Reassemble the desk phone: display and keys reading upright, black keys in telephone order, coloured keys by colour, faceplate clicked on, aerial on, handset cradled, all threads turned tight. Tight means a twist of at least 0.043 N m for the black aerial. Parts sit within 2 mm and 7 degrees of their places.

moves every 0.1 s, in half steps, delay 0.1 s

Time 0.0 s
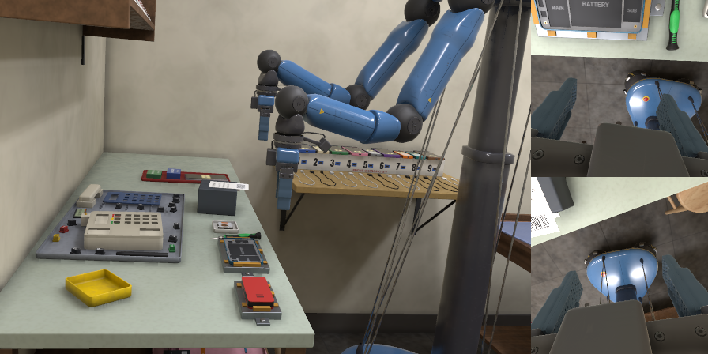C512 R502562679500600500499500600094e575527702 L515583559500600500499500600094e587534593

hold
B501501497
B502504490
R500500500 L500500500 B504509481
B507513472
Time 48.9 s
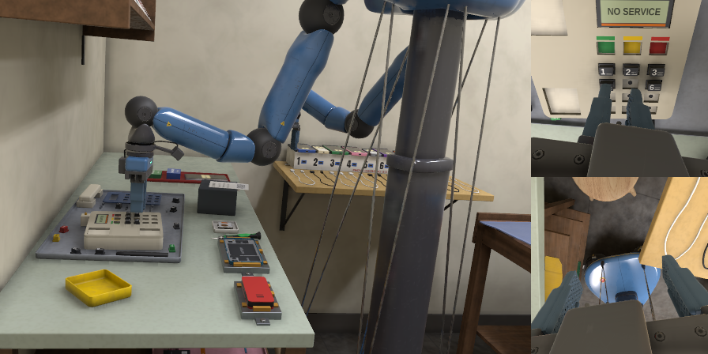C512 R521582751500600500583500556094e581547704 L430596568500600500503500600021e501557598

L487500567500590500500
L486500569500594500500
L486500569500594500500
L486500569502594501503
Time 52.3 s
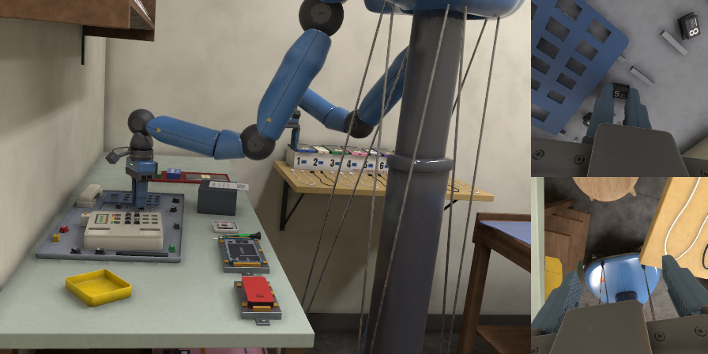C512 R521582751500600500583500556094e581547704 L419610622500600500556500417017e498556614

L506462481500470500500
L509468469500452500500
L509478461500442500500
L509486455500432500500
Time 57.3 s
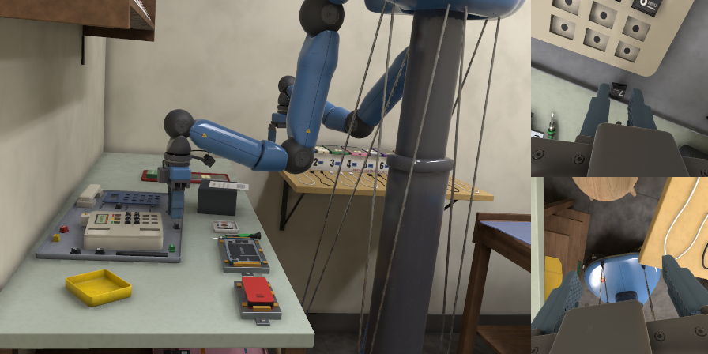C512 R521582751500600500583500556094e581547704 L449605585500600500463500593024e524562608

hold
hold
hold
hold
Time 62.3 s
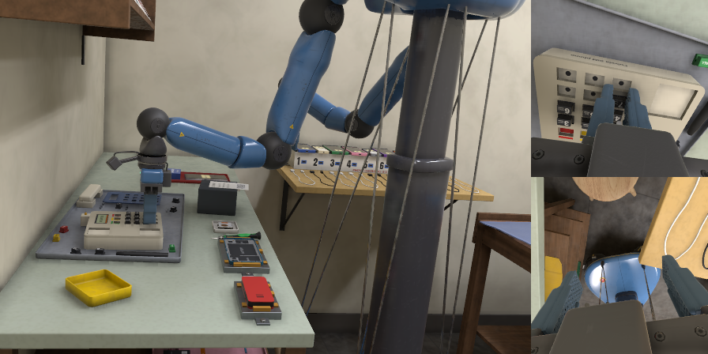C512 R521582751500600500583500556094e581547704 L438602565500600500523500403016e508559599

hold
hold
L500492500500502500500
L501478502500506500500
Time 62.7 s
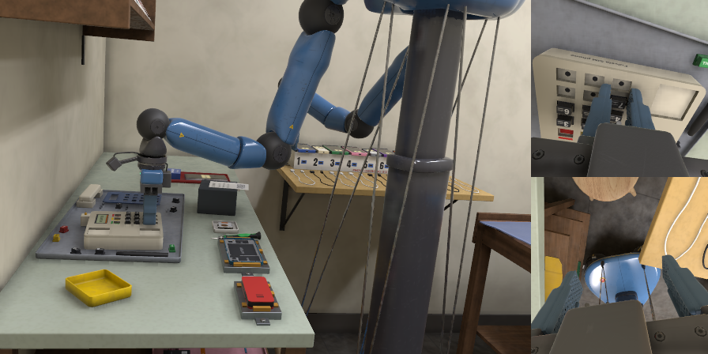C512 R521582751500600500583500556094e581547704 L438603565500600500523500403021e508559599

L501476511500520500500
L502484523500542500500
L504494537500564500500
L505498547500582500500
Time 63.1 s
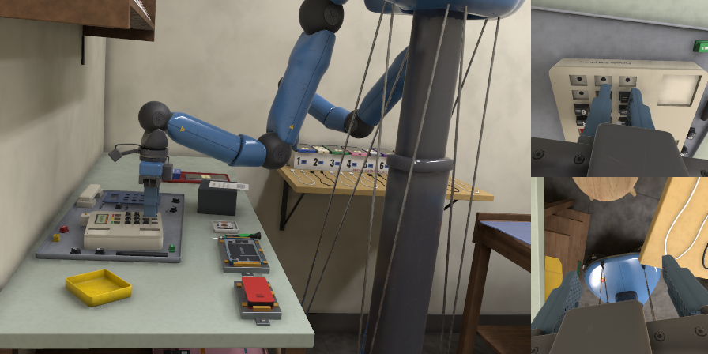C512 R521582751500600500583500556094e581547704 L438599569500600500499500400021e508559600

L504500551500592500500
L505500554500596500500
L505500554500598500500
L506500552501596498500
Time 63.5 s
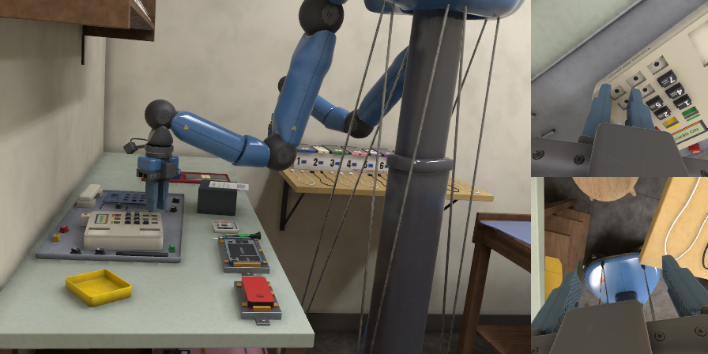C512 R521582751500600500583500556094e581547704 L439599580500600499433499425021e512560604

L504500551502596499500
L503500553502596501500
L505500554500596500503
L505498554500596500500
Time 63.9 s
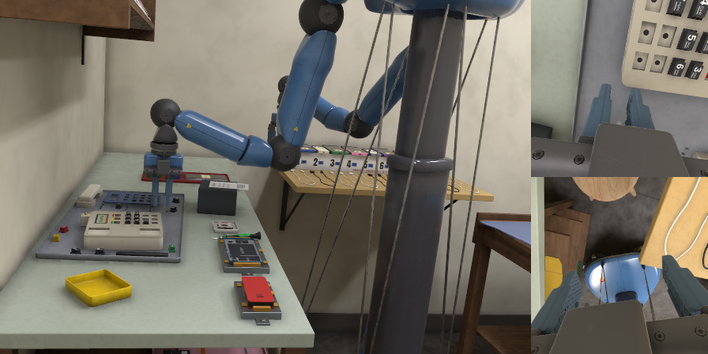C512 R521582751500600500583500556094e581547704 L440599591500600500402500482021e515561607

L505498554502596501500
L506500552502596501500
L506500552501596498500
L503500553500596500500
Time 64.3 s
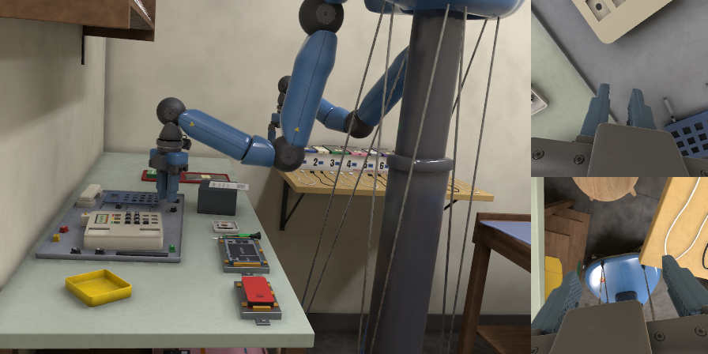C512 R521582751500600500583500556094e581547704 L441599604500600500421500561024e518562610

L503500553500596500500
L505500554500596500500
L506500552500594500500
L505500547501590498500
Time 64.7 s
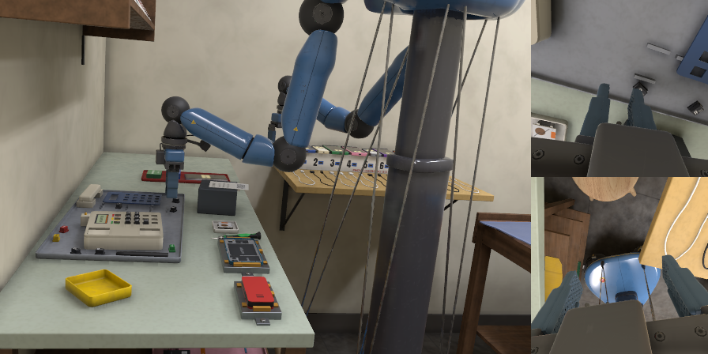C512 R521582751500600500583500556094e581547704 L442599616500600499483500599024e519562611

L503508538502572499500
L502522523502546501500
L500530513500522500500
L501532504500508500500
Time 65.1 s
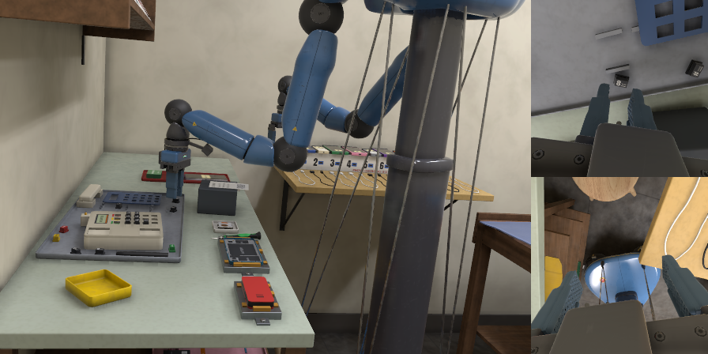C512 R521582751500600500583500556094e581547704 L443602623500600500530500595024e520562612

L500524500
hold
L500502500
hold
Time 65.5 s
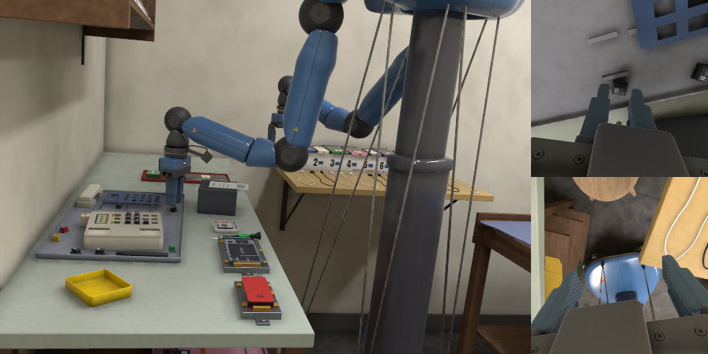C512 R521582751500600500583500556094e581547704 L443606624500600500532500595024e521562612

hold
L502504499500502500500
L502512499
L500516500500502500500
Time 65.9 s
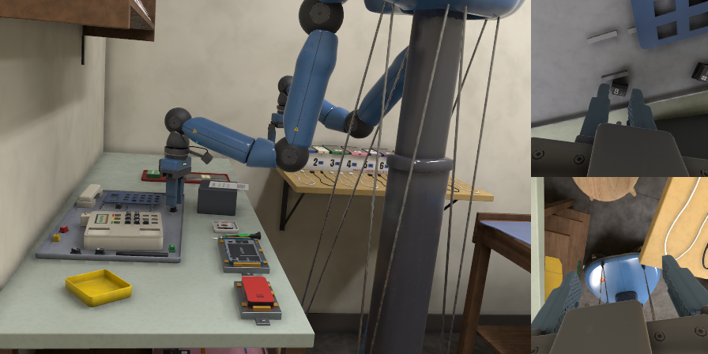C512 R521582751500600500583500556094e581547704 L443607624500600500532500595024e521562612

L500516500500502500489
L500508500500500500500
L500502500
hold
